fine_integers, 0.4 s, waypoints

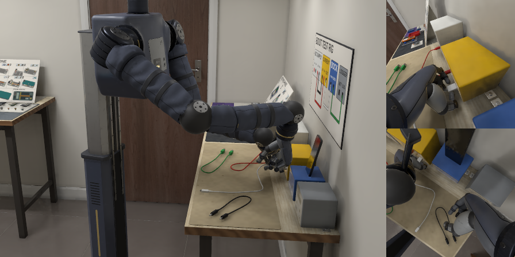R 508 -28 152, -75 4 -66, 64 30 -71, 10, tips 15 29 124, 15 65 125, 6 44 74, -10 40 66, -21 39 60. L 546 230 30, 38 10 -92, 21 -98 -2, 13, tips 17 -27 106, 17 -67 108, 7 -43 74, -10 -40 66, -21 -39 60. Base. Camera 685 -1323 685, -30 90 -30, 95 32 1
50840,-2801,15218,-14214,-18980,5937,1021,1491,2911,12416,1515,6482,12536,640,4382,7374,-1001,4007,6577,-2106,3931,5966,54648,23045,2960,-30033,-3131,-6036,1263,1711,-2725,10621,1729,-6667,10804,652,-4310,7407,-994,-4039,6612,-2126,-3909,5963,0,0,0

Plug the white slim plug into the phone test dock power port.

50842,-2804,15217,-14213,-18980,5935,1053,1519,2912,12417,1498,6455,12528,634,4391,7395,-1005,4007,6555,-2149,3924,5905,53220,22707,6566,-30035,-3127,-6041,1248,1705,-2743,10605,1746,-6636,10741,651,-4325,7377,-1006,-4028,6552,-2079,-3922,5919,5,1,-3
